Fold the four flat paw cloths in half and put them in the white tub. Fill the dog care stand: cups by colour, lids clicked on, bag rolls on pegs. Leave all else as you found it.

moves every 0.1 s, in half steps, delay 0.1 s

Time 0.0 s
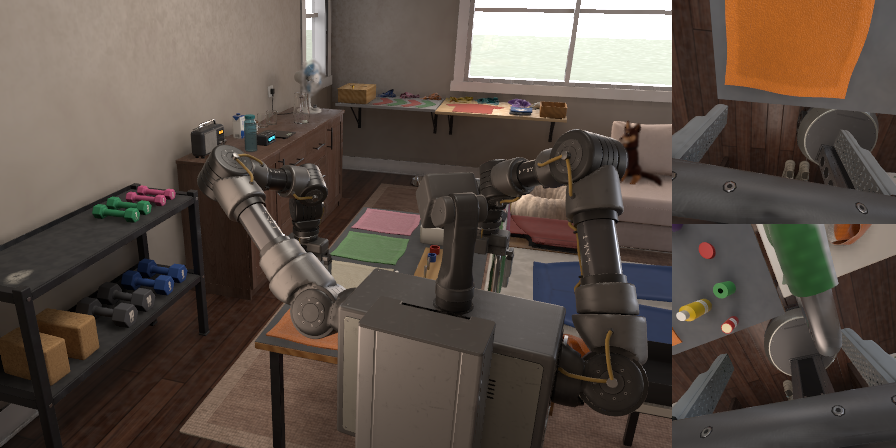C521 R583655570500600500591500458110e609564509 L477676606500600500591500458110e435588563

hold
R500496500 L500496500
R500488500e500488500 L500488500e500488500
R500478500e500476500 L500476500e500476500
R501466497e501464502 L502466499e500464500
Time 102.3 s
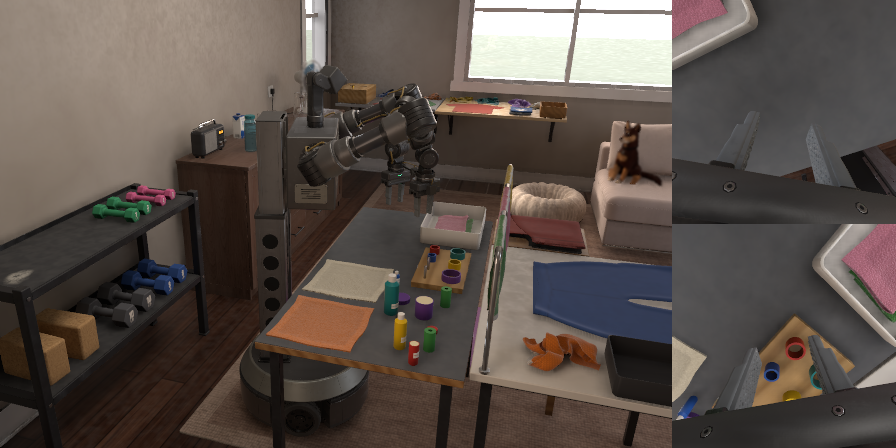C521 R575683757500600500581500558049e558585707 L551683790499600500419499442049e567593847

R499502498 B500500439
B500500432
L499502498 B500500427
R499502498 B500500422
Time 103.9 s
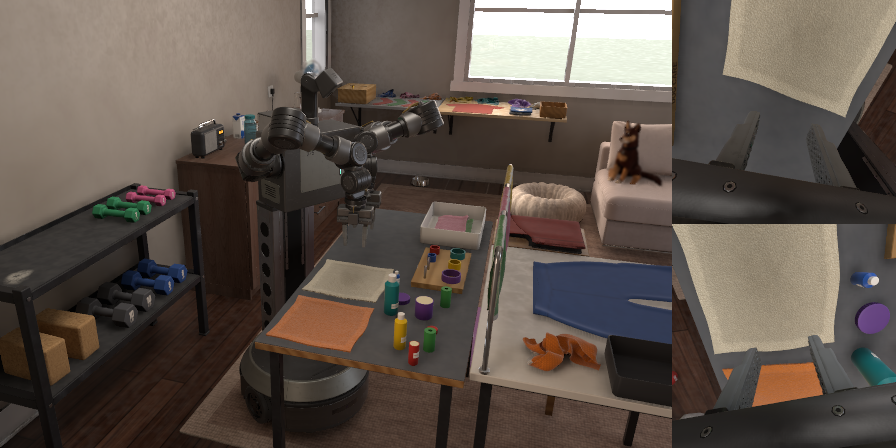C521 R509683685500600500598500478049e460585665 L518683725500600501402500522049e571593751

B501500471
R503502501 B501500481
L503502501 B500500491
R504502503
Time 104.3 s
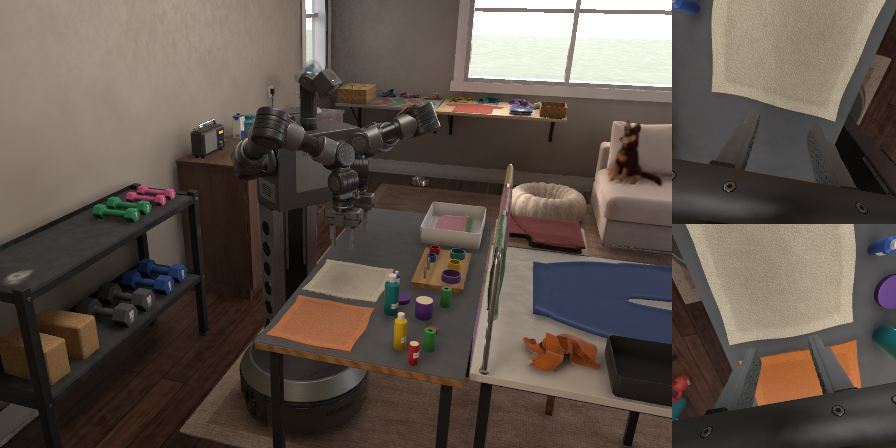C521 R501683682500600500596500471049e449585665 L512683720500600501404500529049e567593741

hold
L501502502
hold
hold
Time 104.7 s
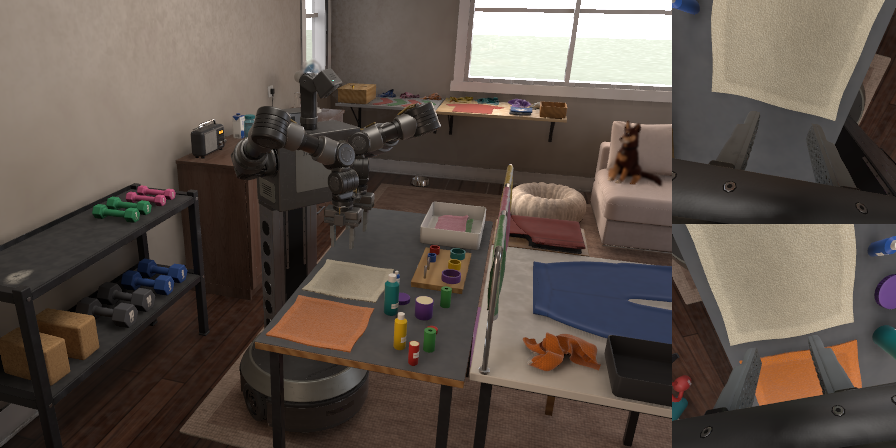C521 R501683683500600500596500470049e449585666 L513683721500600500404500529049e566593741

hold
hold
R500520500 L500520500
R500542500 L500542500
R499564498 L502564499500502500500
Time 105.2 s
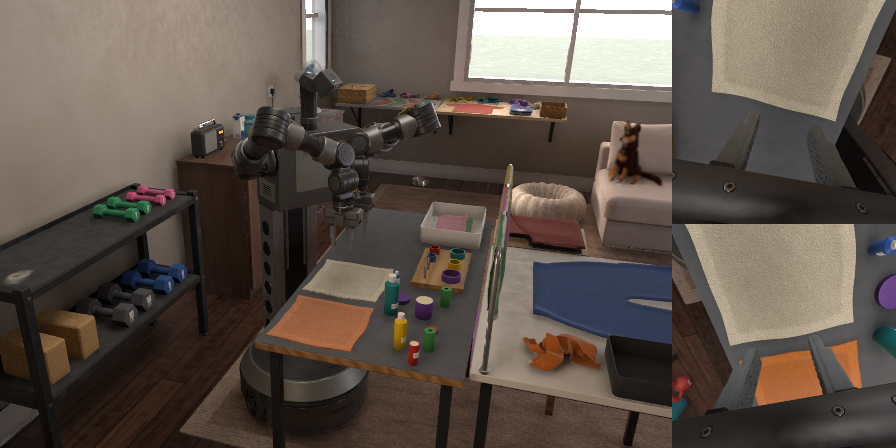C521 R501684683500600500596500470049e449586665 L513684721500600500404500529049e567594740

R501574497500502500500 L504574498
R502580499 L502580499
R500578500e521546488 L502580499
R500580500e522546490 L500580500
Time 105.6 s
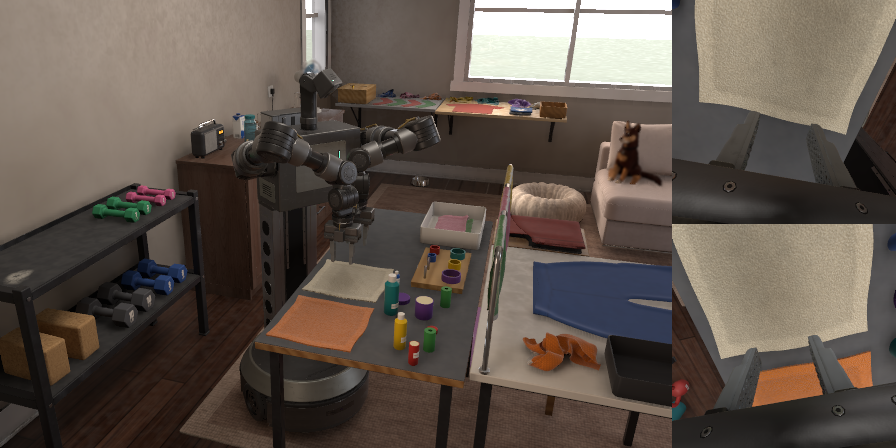C521 R501698682500600500595500470049e453596662 L513698720500600500405500530049e567605736

R499576498 L500576500499502498500
R500566500500502500500 L502566499
R500550500 L502552499
R500536500 L500536500498500501500e501518497
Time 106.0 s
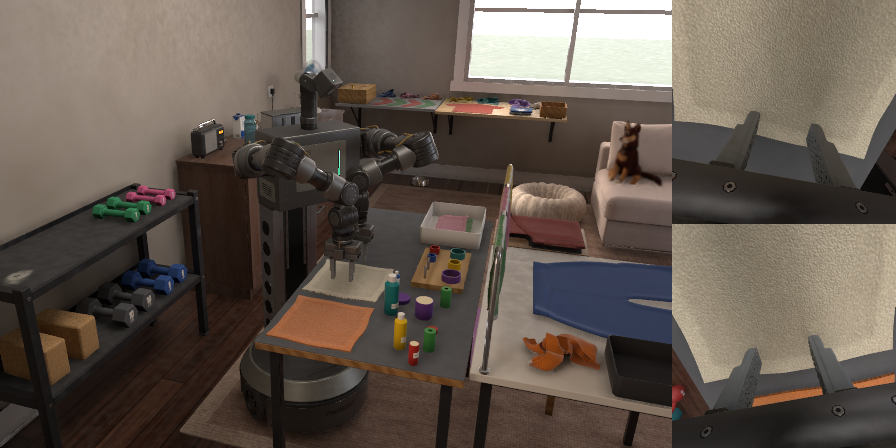C521 R501713682500600500595500469049e458607660 L513713720500600500405500531049e565617732

R500524500 L500524500e497504499
R500518500 L500518500
R500516500 L500516500
R500512500 L500512500
